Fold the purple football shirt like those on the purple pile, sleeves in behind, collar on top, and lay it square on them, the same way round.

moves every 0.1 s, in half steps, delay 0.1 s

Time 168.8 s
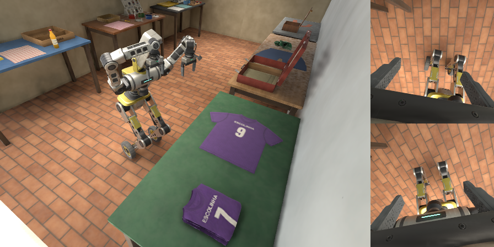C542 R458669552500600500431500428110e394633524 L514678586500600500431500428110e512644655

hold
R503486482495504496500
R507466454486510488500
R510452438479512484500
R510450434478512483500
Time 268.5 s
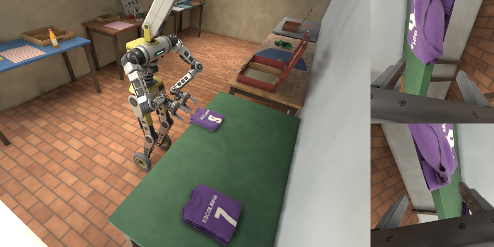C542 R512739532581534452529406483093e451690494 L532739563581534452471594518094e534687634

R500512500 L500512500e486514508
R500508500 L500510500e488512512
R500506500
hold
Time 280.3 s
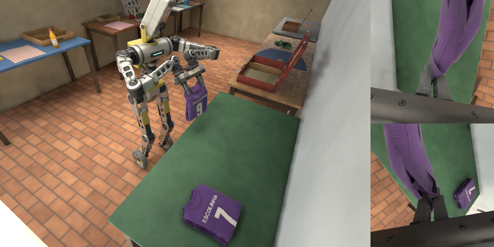C542 R512671500546577455555436446007e438647475 L537670526546577455445564553006e559645603

L499500498 B500500428
R497500499 B500500425
B500500422
L498500501502502499500 B500500419
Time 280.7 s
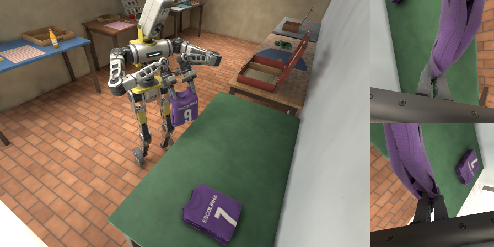C542 R490671487535577446542436436007e413647478 L520670505535577446458564564006e559645576

B500500418
B500500418
B500500418
B500500419
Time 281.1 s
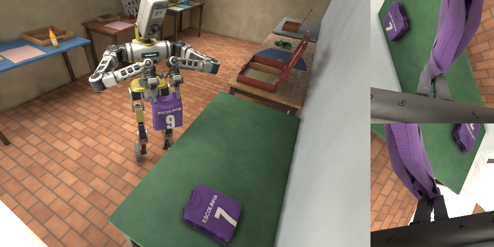C542 R462671477520577439524436427007e385647489 L496671488520577439476564573006e551645546

B500500420
B500500422
B500500425
B500500429
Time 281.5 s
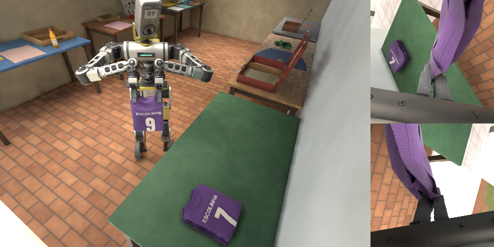C542 R434671475505577436506436424007e362647505 L469671477504577436495564577006e536645520

B500500434
B500500438
R502500499 B500500443
L502500499 B500500449
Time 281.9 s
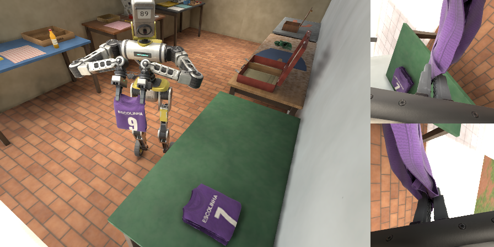C542 R410671479491577436490436424007e345647523 L445671474491577437511564576006e520645502

B500500455
B500500462
B500500469
R503500501 B500500476
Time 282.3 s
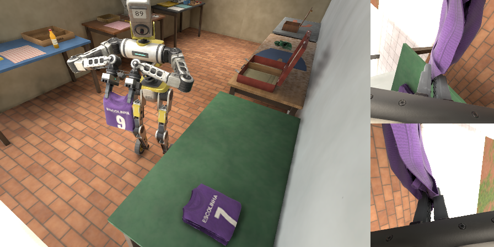C542 R394671484482577438479436426007e337647537 L428671474482577439522564574006e506645492

L503500501 B500500483
R502500499 B500500491
B502500498
B507500500
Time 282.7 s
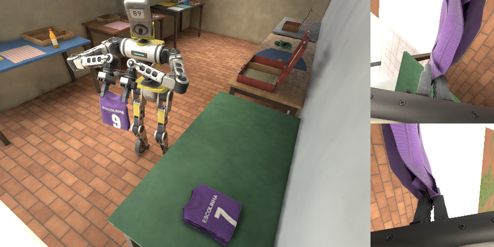C542 R388671487479577439475436428007e334647543 L422671475479577440526564572006e501645488

B515500500
L501500497500500500500 B525500500
B534500500
B541500499
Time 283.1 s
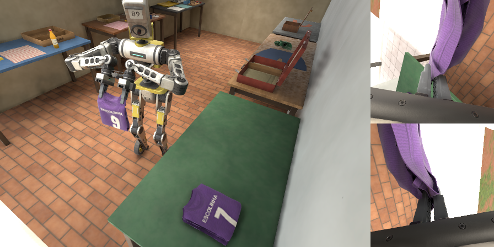C542 R387670481479577439475436428007e332647537 L420670470479577439526564572006e499645482

B547500499
B553500500
B559500500
L499502498 B563500499
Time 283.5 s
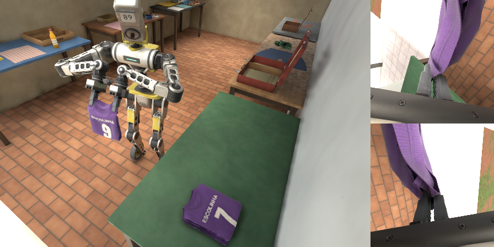C542 R380670462479577439475436428007e325647518 L413670450479577439526564572006e492645463

B566500499
B567500499
B568500500
B568500500
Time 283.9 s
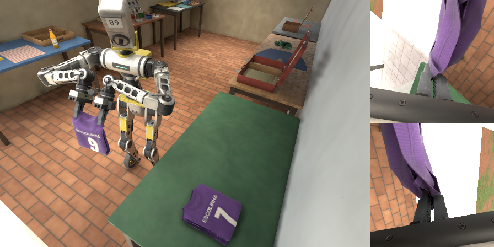C542 R370671435479577439475436428007e315647491 L403670423478577440526564572006e482645436

L500500500500500500500 B567500499
B565500499
B561500499
B556500500
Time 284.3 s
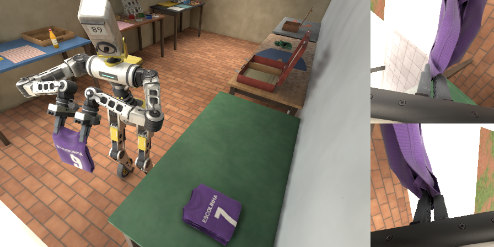C542 R359671406479577440475436428007e305647463 L393671395478577440526564572006e472645407

R501498502 B550500500
B544500500
B537500499
B529500499
